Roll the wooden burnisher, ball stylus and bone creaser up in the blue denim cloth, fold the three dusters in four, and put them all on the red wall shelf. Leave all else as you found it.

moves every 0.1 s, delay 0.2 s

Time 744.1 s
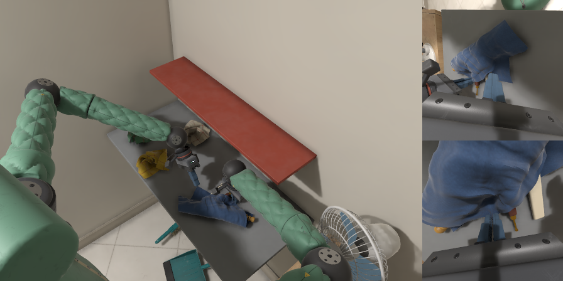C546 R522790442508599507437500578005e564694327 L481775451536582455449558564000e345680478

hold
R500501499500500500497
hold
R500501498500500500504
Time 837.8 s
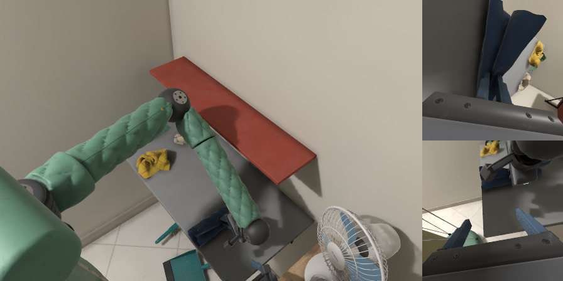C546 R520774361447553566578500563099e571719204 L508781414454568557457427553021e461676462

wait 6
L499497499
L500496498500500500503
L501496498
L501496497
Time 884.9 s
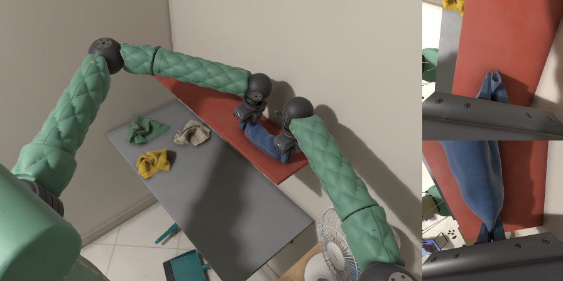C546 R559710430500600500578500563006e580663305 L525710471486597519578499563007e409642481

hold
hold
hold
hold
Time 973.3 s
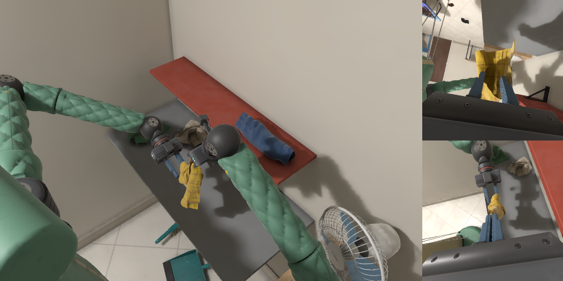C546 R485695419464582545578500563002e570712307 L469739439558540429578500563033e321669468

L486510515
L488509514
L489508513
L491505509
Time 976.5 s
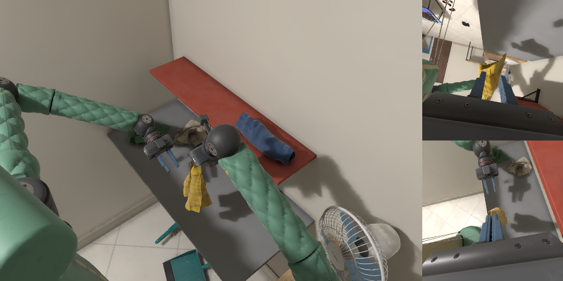C546 R485695419464582545578500563002e570712307 L460747450557540429578501563030e317670465

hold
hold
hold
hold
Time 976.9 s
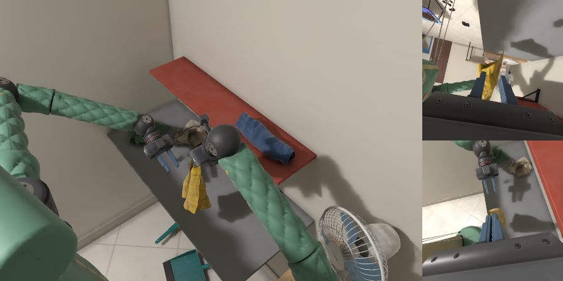C546 R485695419464582545578500563002e570712307 L460747450557540429578501563030e317670465

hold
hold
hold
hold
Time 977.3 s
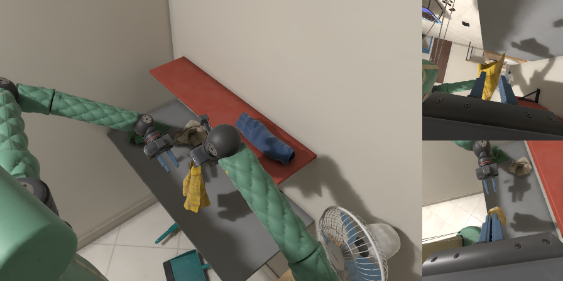C546 R485695419464582545578500563002e570712307 L460747450557540429578501563030e317670465

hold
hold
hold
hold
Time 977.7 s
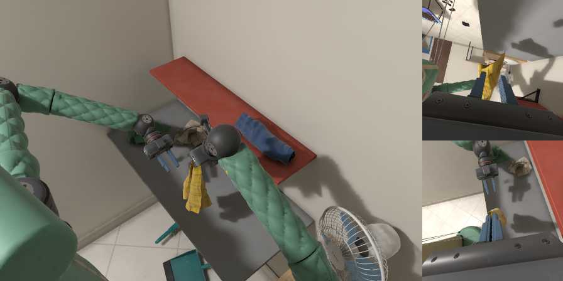C546 R485695419464582545578500563002e570712307 L460747450557540429578501563030e317670465

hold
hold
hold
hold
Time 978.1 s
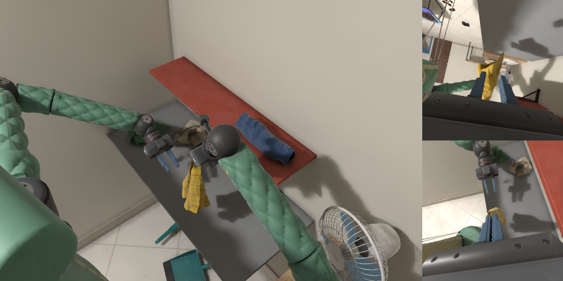C546 R485695419464582545578500563002e570712307 L460747450557540429578501563030e317670465

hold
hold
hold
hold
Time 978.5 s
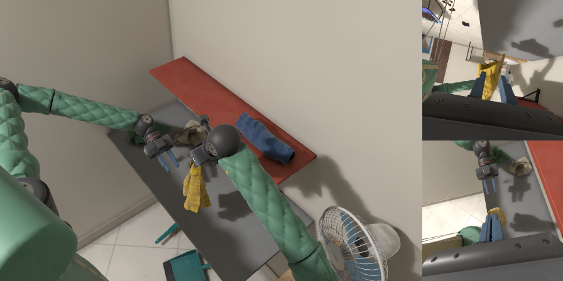C546 R485695419464582545578500563002e570712307 L460747450557540429578501563030e317670465

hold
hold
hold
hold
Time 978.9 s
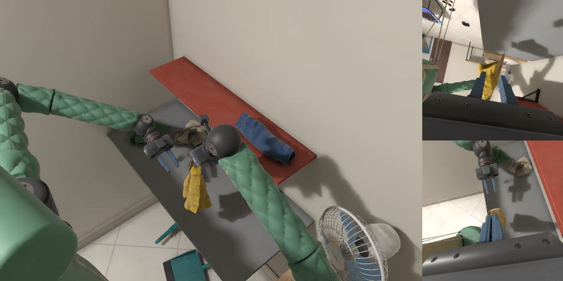C546 R485695419464582545578500563002e570712307 L460747450557540429578501563030e317670465

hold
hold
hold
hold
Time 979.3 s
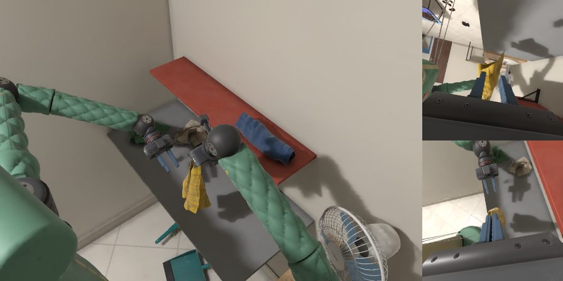C546 R485695419464582545578500563002e570712307 L460747450557540429578501563030e317670465

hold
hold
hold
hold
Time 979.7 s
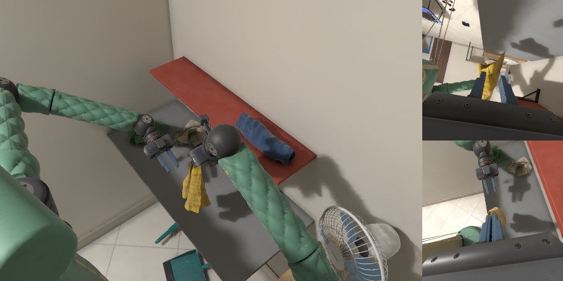C546 R485695419464582545578500563002e570712307 L460747450557540429578501563030e317670465

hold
R499498498500499500500
R499498498501497499500
R499498498502494496500
R498498497502490494500
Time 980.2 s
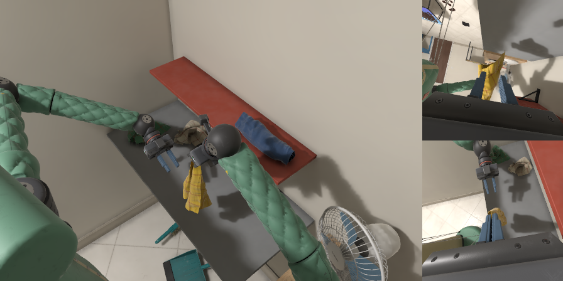C546 R485695419464582544577500564002e570712307 L460747450557540429578501563030e317670465

R497498497503487493500
R497498497504486492500
R497498496504486492500e499496506
R497498496504485492500
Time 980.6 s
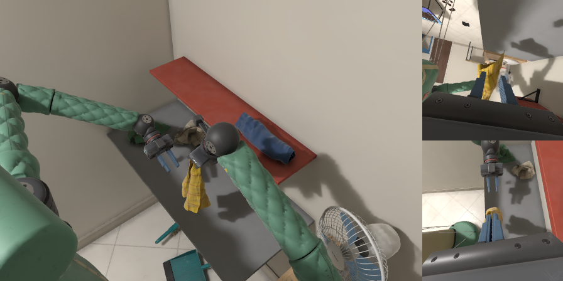C546 R484695419465584542566491574002e571709308 L460747450557540429578501563030e317670465

R497498497504485492500
R498497497504486492500
R498497496504486492500
R497498496504485491500
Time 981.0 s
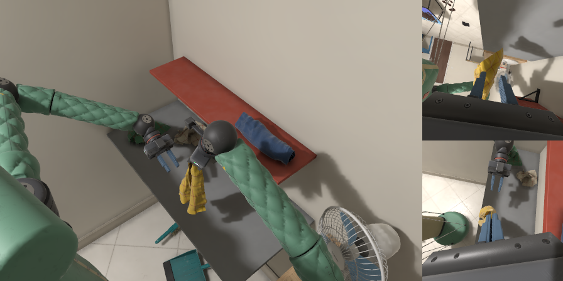C546 R483694418466585540548479585002e571707309 L460747451557540429578500563030e316670465

R497498497504485491500
R497498497503485492500
R498497497503485492500
R497497496504485492500
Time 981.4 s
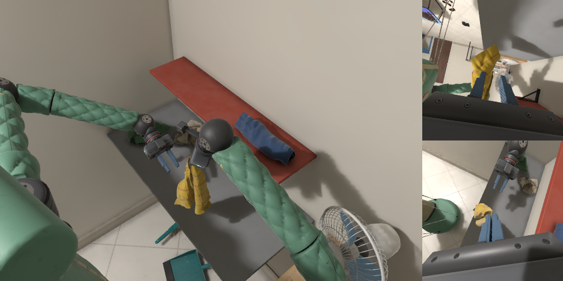C546 R482694418469587538526470592002e572703310 L460747450557540429578500563030e316670465

R497497496504485492500
R497498496504485493500
R497498496503484493500
R497498496503484493500
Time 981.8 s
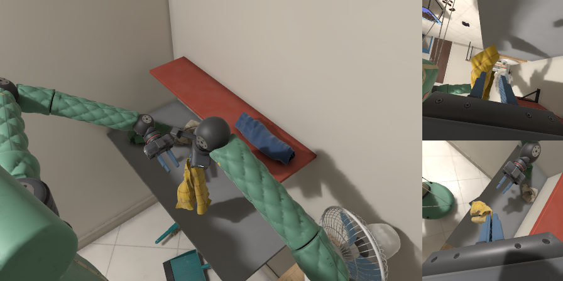C546 R481694417471589536502463593002e573699311 L460747450557540429578501563030e316670465

R497497497503485493500
R497497497503485493500
R497497496503485493500
R497498496503484493500
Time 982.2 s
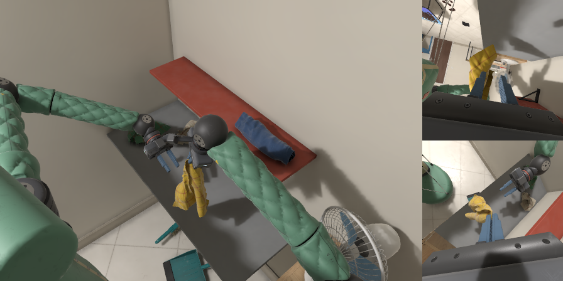C546 R480693416472590533477460589002e573695312 L460747450557540429578501563030e316670465

R497498496503484493500e497499506
R497498496503485493500e497498506
R497498496503485493500
R497497496503485493500
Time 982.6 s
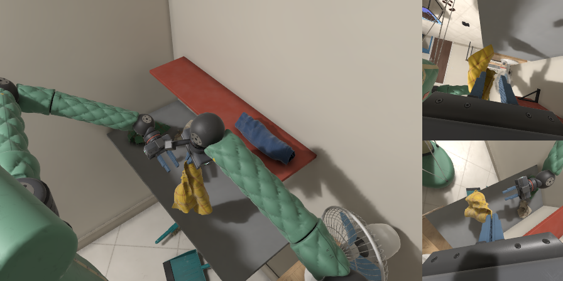C546 R479693415473591531454460579002e573693314 L460747450557540429578501563030e316670465

R497497496503484494500
R497497496503484494500
R498498497503484494500
R497497497504484494500
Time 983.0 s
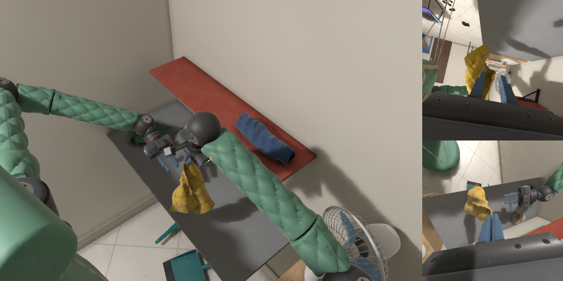C546 R478693414475592529434462565002e573690315 L460747450557540429578501563030e317670465

R497497497504484495500
R498497496503485495500
R498498496503484495500
R498498497503484495500
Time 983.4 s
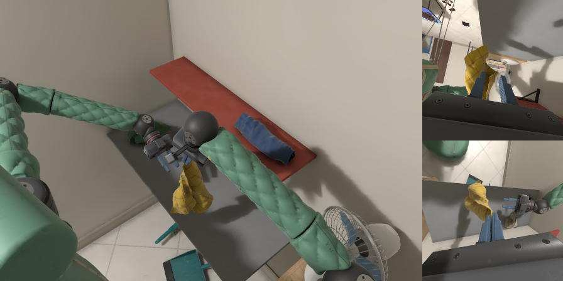C546 R477692414476593528418465546002e573688315 L460747450557540429578501563030e317670465

R497498497504484495500
R497498497504484494500
R498498496504484494500
R498497497503484495500
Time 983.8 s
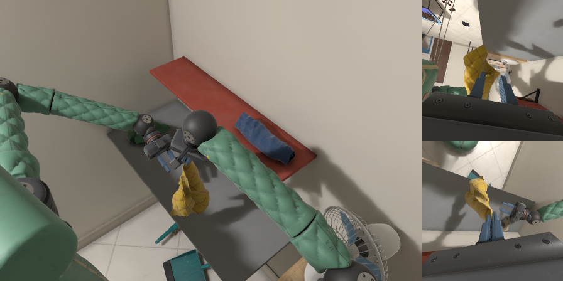C546 R476692413477593528408470524002e573686316 L460747450557540429578501563030e317670465

R498497497503484495500
R498497497503484495500
R498498497503486495500
R498498497503487496500
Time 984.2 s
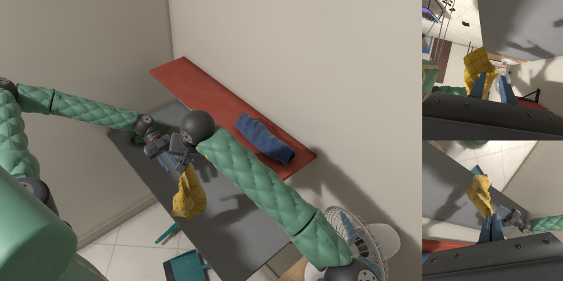C546 R476692412478594527403477500002e573684316 L460747450557540429578501563030e317670465

R498498497502491497500
R499498497501495498500e497505504
R499498498
R499499498501499500500
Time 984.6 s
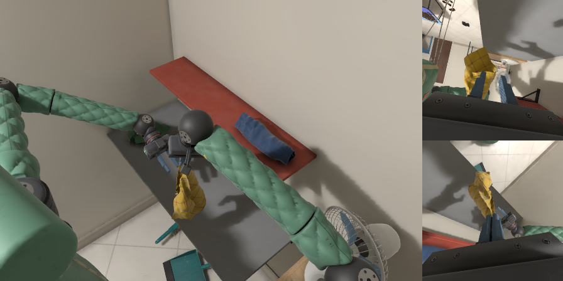C546 R475691412478594526403482484002e573683316 L460747450557540429578501563030e317670465

hold
hold
hold
hold
